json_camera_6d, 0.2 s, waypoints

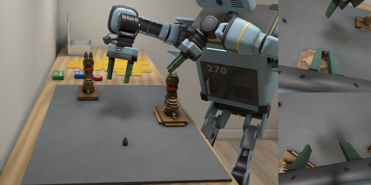R -80 -54 1356, -18 98 8, -83 -20 51, 70. L 120 -92 1349, -69 71 14, -12 -30 95, 16. Base. Camera 515, 4 -95 -30
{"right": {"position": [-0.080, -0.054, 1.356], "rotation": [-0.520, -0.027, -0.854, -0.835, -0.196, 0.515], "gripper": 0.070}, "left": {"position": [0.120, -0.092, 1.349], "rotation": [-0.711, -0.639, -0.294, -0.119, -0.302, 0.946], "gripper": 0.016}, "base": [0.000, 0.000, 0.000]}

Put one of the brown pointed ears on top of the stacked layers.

{"right": {"position": [-0.080, -0.054, 1.356], "rotation": [-0.520, -0.027, -0.854, -0.835, -0.196, 0.515], "gripper": 0.070}, "left": {"position": [0.120, -0.084, 1.351], "rotation": [-0.710, -0.640, -0.293, -0.119, -0.302, 0.946], "gripper": 0.008}, "base": [0.000, 0.000, 0.000]}
